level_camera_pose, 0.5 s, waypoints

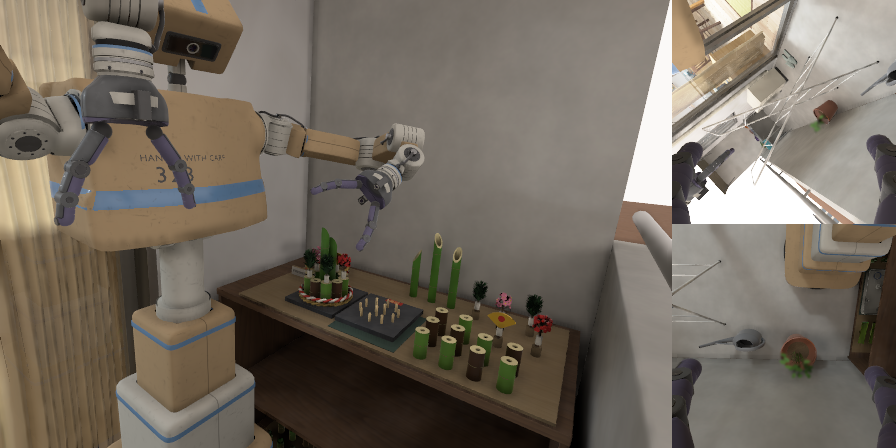R -245 93 445, 0 100 0, 59 0 81, 126, tips 0 -74 146, 0 74 147. L 15 159 740, -66 47 -58, 67 72 -18, 126, tips 0 75 146, 0 -74 147. Base. Camera 560, 1 23 97, 100 -5 0
R439523361500600500559500581126t500500500i500500500 L504540435434547442567572482126t500500500i500500500 B500500500

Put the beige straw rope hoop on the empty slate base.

R439523362 L527564471461554425489578561126 B500500499
